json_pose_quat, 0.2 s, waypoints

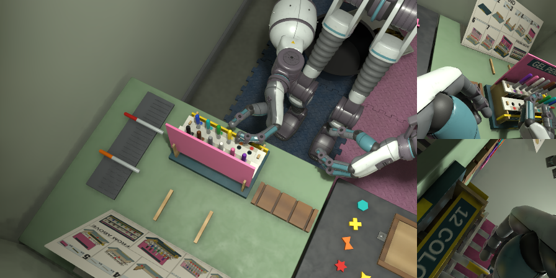R 533 -135 140, 87 -49 11, 49 87 3, 22, tips 21 37 153, 30 80 155, 6 79 154. L 442 86 163, -13 -88 -47, -95 -3 31, 40, tips 21 -28 153, 30 -88 155, 6 -88 154. Camera 927 46 1147, -30 -22 -93, -57 82 -1
{"right": {"position": [0.533, -0.135, 0.140], "rotation": [0.723, 0.179, 0.643, -0.177], "gripper": 0.022, "thumb": [0.021, 0.037, 0.153], "index": [0.030, 0.080, 0.155], "middle": [0.006, 0.079, 0.154]}, "left": {"position": [0.442, 0.086, 0.163], "rotation": [0.445, 0.668, -0.535, 0.263], "gripper": 0.040, "thumb": [0.021, -0.028, 0.153], "index": [0.030, -0.088, 0.155], "middle": [0.006, -0.088, 0.154]}}

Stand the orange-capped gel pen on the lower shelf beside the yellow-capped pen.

{"right": {"position": [0.526, -0.134, 0.154], "rotation": [0.709, 0.205, 0.654, -0.169], "thumb": [0.021, 0.036, 0.153], "index": [0.030, 0.079, 0.155]}, "left": {"position": [0.441, 0.086, 0.163], "thumb": [0.021, -0.027, 0.153]}}
